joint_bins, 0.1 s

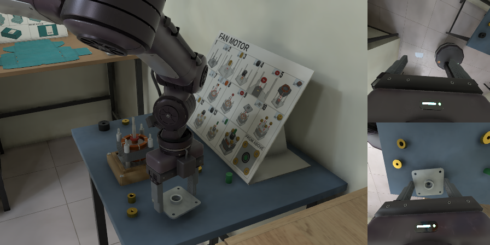R joints 86 71 -120 106 -58 -10 34, 381 -360 43, 0 0 -100, 100 -4 0, 77. L joints -9 123 4 111 -71 28 120, 402 423 310, 0 0 -100, 0 -100 0, 110. Torso joints 817. Base. Camera -24 -851 546, 58 67 -46, 76 -66 0

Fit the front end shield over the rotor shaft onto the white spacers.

133 127 134 136 117 129 141 157 128 128 128 128 128 128 128 255 128 128 128 128
